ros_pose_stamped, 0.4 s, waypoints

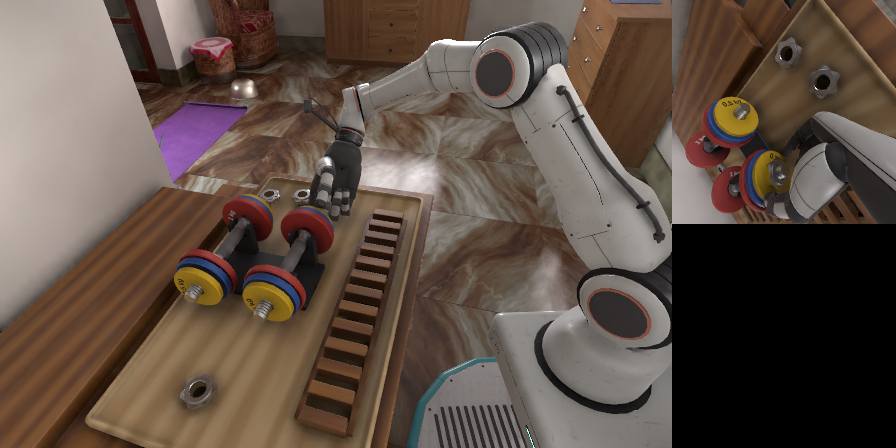R 520 -302 82, 17 98 -9, 32 -14 -94, 46, tips 22 19 176, 22 112 178, 9 61 103, -14 57 89, -31 56 80. Base. Camera 463 332 596, 2 -76 -65, -100 1 -4
pose: {position: {x: 0.5199, y: -0.3020, z: 0.0815}, orientation: {x: -0.736, y: -0.062, z: -0.172, w: 0.651}}
gripper: {position: 0.0463}
thumb: {thumb_x: 0.0216, thumb_y: 0.0189, thumb_z: 0.1763}
index: {index_x: 0.0215, index_y: 0.1116, index_z: 0.1777}
middle: {middle_x: 0.0089, middle_y: 0.0615, middle_z: 0.1025}
ring: {ring_x: -0.0141, ring_y: 0.0575, ring_z: 0.0894}
little: {little_x: -0.0308, little_y: 0.0562, little_z: 0.0803}
base: {forward: 0.0000, left: 0.0000, turn_left: 0.000}

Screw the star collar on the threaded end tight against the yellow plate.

pose: {position: {x: 0.5200, y: -0.3020, z: 0.0816}, orientation: {x: -0.737, y: -0.062, z: -0.172, w: 0.651}}
gripper: {position: 0.0419}
thumb: {thumb_x: 0.0212, thumb_y: 0.0225, thumb_z: 0.1763}
index: {index_x: 0.0216, index_y: 0.1104, index_z: 0.1778}
middle: {middle_x: 0.0089, middle_y: 0.0617, middle_z: 0.1054}
ring: {ring_x: -0.0140, ring_y: 0.0566, ring_z: 0.0934}
little: {little_x: -0.0300, little_y: 0.0562, little_z: 0.0834}
base: {forward: 0.0001, left: -0.0001, turn_left: 0.000}
